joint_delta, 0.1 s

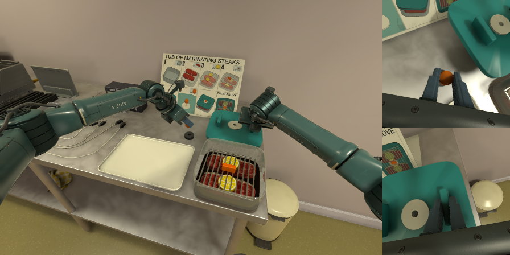R joints 70 13 -69 65 -146 70 54, 690 -72 924, 64 -1 -76, -4 -100 -2, 13. L joints 75 39 -79 74 -95 51 -10, 649 170 922, 45 -41 -79, -67 -75 1, 22. Torso joints 387. Base. Head 14 38. Camera 114 21 1327, 76 19 -61, 25 -97 0

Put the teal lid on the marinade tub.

R524522515568519561510496 L531552488587501519548494 T501 B500500500 E500500
